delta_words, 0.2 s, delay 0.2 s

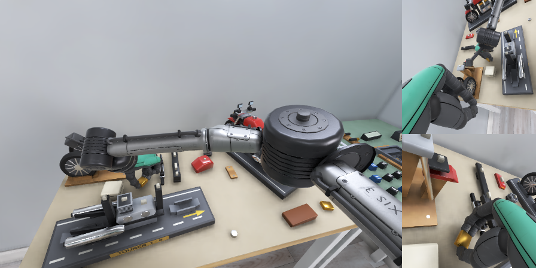R -142 399 359, 1 100 3, 37 -3 93, 23, tips 15 25 125, 24 64 125, 7 63 126, -9 40 59, -21 40 54. L -375 130 165, 0 100 -1, -65 0 -76, 0, tips 15 -39 123, 18 -50 125, 6 -44 68, -10 -41 61, -22 -41 55. Base. Camera 423, 4 54 84, 100 -7 0

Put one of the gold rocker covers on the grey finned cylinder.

R up 20 tipaway 0 close 15t502519494i499493497m499491497r499501497l500501498 L right 0t500498499i500503499r500500500l500500500 B500500500
